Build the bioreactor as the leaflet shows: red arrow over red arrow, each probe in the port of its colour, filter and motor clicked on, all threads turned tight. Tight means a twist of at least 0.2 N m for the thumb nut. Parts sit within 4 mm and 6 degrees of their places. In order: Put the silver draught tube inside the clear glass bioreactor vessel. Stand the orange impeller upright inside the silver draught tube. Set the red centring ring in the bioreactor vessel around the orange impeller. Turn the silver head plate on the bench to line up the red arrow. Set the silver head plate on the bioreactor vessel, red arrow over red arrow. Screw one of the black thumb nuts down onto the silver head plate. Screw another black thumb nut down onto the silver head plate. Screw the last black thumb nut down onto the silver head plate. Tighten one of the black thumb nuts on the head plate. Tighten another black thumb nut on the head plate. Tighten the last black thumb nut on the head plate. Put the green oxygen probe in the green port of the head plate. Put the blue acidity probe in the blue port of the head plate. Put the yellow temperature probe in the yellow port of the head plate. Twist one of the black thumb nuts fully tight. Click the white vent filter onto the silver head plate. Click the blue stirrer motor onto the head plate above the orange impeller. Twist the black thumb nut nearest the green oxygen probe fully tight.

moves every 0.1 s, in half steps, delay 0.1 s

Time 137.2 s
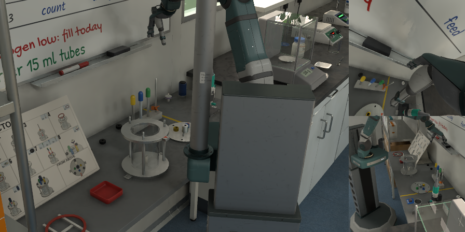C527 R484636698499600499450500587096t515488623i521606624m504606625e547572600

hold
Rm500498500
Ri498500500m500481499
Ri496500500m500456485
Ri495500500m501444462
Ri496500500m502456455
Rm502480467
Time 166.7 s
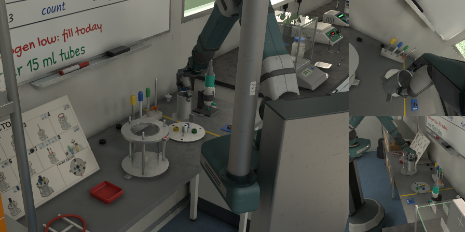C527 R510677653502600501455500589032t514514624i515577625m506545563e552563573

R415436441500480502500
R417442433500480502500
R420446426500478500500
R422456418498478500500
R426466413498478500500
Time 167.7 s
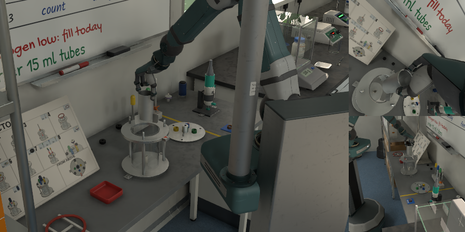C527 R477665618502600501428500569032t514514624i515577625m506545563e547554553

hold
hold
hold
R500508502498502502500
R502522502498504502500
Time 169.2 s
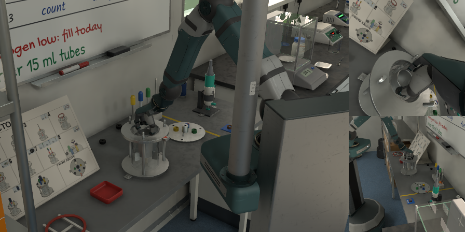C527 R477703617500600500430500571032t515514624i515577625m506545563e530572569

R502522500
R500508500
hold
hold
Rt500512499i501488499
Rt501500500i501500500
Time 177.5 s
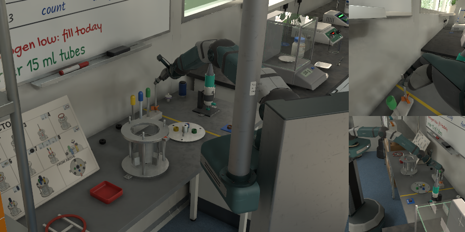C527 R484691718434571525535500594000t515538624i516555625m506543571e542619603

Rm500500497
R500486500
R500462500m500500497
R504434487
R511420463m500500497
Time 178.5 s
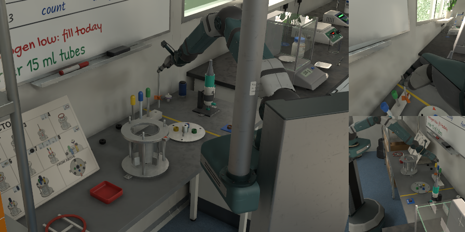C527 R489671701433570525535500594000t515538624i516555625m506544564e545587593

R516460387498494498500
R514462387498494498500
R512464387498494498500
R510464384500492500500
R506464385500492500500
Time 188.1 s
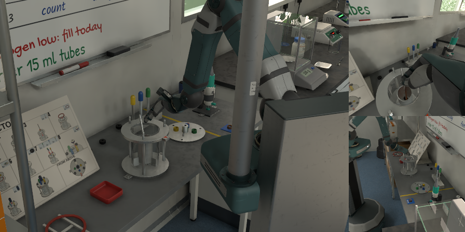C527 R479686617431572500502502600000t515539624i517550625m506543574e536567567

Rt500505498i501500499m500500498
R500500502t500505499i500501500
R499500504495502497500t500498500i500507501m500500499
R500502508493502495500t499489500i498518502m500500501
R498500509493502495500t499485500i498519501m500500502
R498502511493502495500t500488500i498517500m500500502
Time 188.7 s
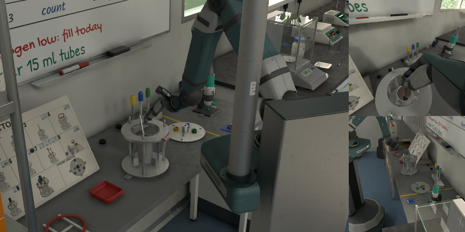C527 R479687618432573499503505600001t515534624i517557627m506543573e536566567

R498502511491502496500
R500502510491502494500t501499500i499503499
R498500511491502496500
R498500511493502495500t500501500
R498502511493502495500t500501500
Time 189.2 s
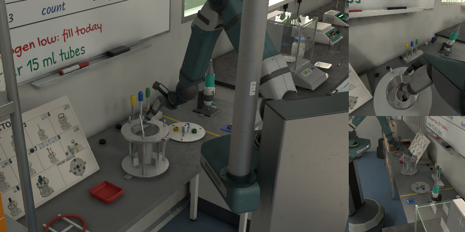C527 R478687620435576494506512599016t515525624i515569626m506543574e537566567

R498502511491502496500t500501500
R500502508491502494500
R500500510491502494500t500501500
R500500510493502495500
R498500511493502495500
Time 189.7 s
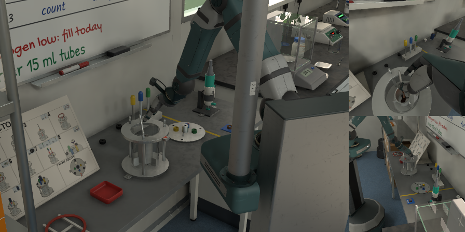C527 R478688623439579490509519598015t515526624i515569626m506543574e538566567

R498502511493502495500
R498502511491504496500
R500502510491504496500
R500502510491502494500
R500502510493502493500
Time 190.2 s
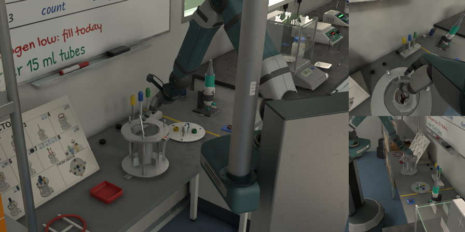C527 R478688625442580486512526596014t515527624i515569626m506543574e538566568

R500502508493502495500
hold
hold
R500500500
hold
R496502501
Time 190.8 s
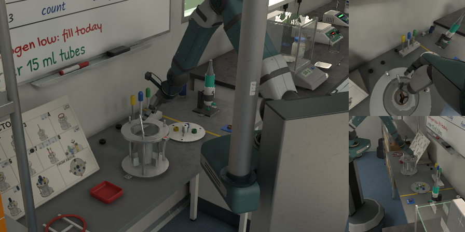C527 R477689626444581483514529595014t515527624i515569626m506543574e538567569

R488504502
R482508502500498502500
R480510502
R484508501
R490504500
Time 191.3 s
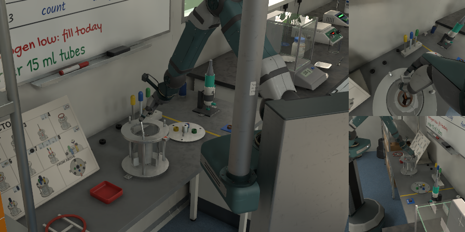C527 R474690627444581483513529595014t515527624i515569626m506543574e536568569

hold
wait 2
Rt500504500i500494499
hold
Ri500495500
Rt500503500i500497500
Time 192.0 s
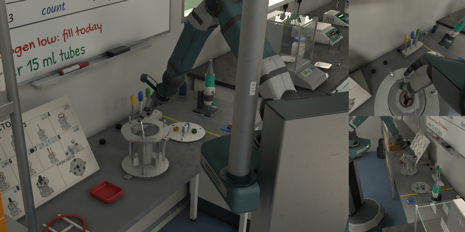C527 R473691627443581483512529595010t515529624i515565626m506543574e535569570

Rt500503500i500497500
Rt500503500i501496500
Rt500503500
Rt500503500i501497500
Rt500503500i500496500
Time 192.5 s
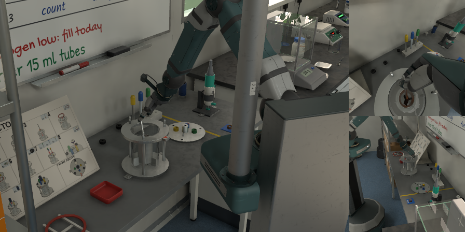C527 R473691627443581483512529595003t515533624i516560626m506543574e535569570

Rt500504500i500496500
Rt500504500i500496500
Rt500499500i501495499
Rt500502499
Rt500507498i501493497m500500497
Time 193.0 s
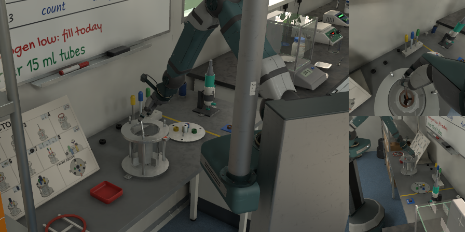C527 R473691626443581483512529595000t515536625i516556626m506543574e535569570

Rt501510497i501492497
Rm500500497
Rt501509497i501491497m500500497
Rm500500497
Rt501505499i501493498m500500497
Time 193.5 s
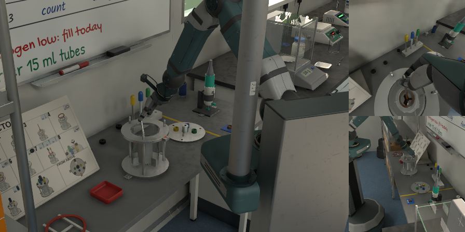C527 R473691627443581483512529595000t515537624i516555626m506544570e535569570

R500498500502498500500t501503500i501496499m500500497
R499494496t501503499
R499492494504496501500
R498490492506496501500
R498490492506494501500
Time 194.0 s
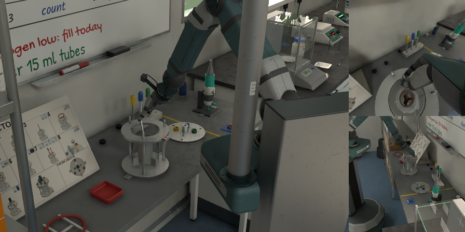C527 R473690626443581483510527596000t515536624i517555626m506544567e535568569

R498490492507496503500
R498490492507496503500
R498488492507496503500t501505499i500495498m500500501
R498486492504496501500t501506498i500494498m500501500
R499482494504496501500t501507498i501493498m500501499
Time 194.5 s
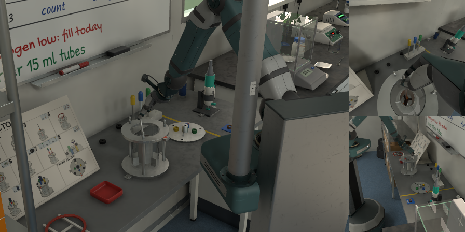C527 R472687624443581485506522597000t515536624i516555626m506544567e536567567

R501476494505498503500t501508498i501492498m500501498
R503474493505498505500t501509498i501491497m500500497
R505478493507498505500
R506484491507498505500t502509497m500500498
R506488491507498507500
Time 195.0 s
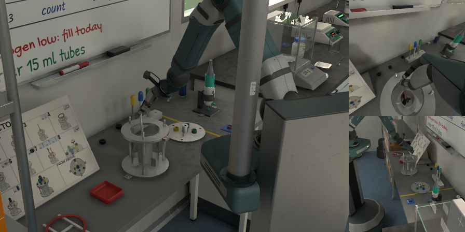C527 R473681623441580488503517599000t515537624i516554626m506545564e538563564

R508490488507498507500
R508490488509498506500
R508490488509498506500
R508494490507500507500
R508496490508500509500
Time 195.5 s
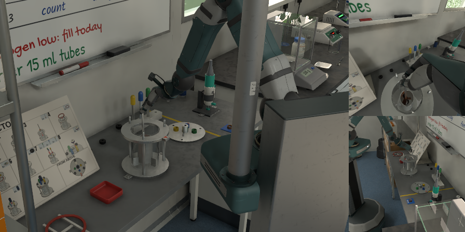C527 R475679620436577494501509600000t515537624i516554626m506545564e540562562

R509498492508500509500
R509500492507500507500
R509500492507500507500
R509500492508500509500
R509500494505500507500
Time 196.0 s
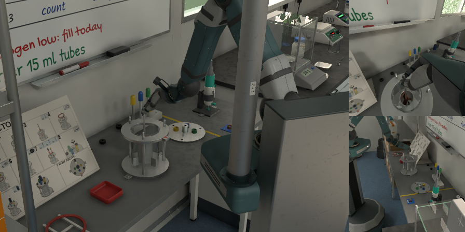C527 R477678618431573499501502600000t515537624i516554626m506545564e540562562

R505500497503500504500
hold
hold
R500502500502498500500
R500504500
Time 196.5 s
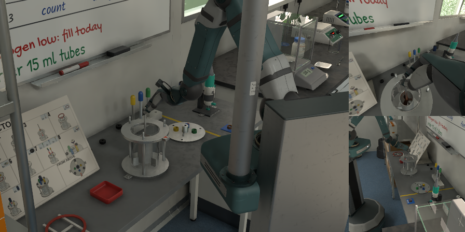C527 R478678618430571501501500600000t515537624i516554626m506545564e540562563

R500508500502498498500
R500512500502498498500
R500518500
R500522500
R500524500
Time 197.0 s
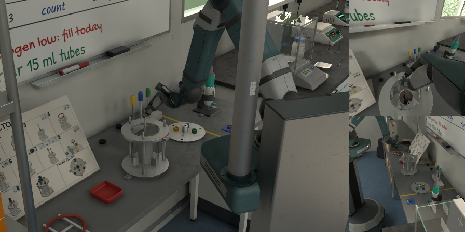C527 R477682618431572501500499600000t515537624i516554626m506545564e538564565

R500524498
R500524500
R502522500
R502514500
hold
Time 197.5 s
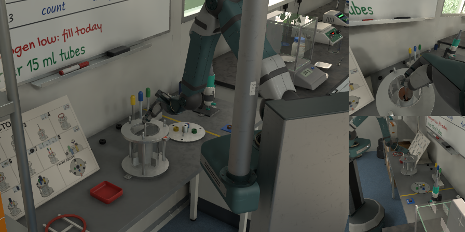C527 R477688617431572501500499600000t515537624i516554626m506545564e535568568

R500500500
hold
Rt501507498i501494498m500500499
Rt500502499i500498499m500500499
Rt500499500i500501500m500500501
Rt500497500i500503500m500500501
Rt500495500i499505500
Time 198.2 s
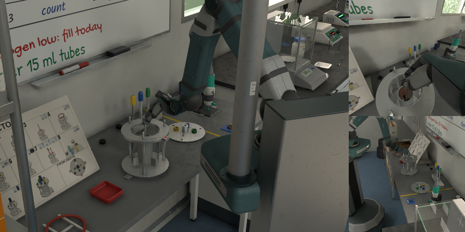C527 R477688617431572501500499600000t515536624i516555626m507545563e534569569

Rt500490500i499511499m500500503
Rt500493500i499509499m500499507
Rt500497500i500506500m500500505
hold
Rm500500502
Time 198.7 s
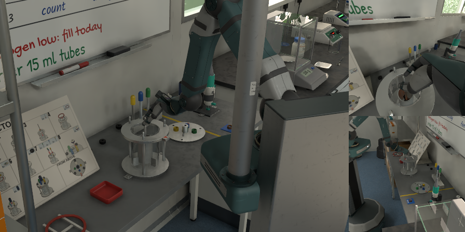C527 R477688617431572501500499600012t515527624i515565625m507544569e534569569

hold
Rm500500502
Rm500500502
Rm500500502
hold
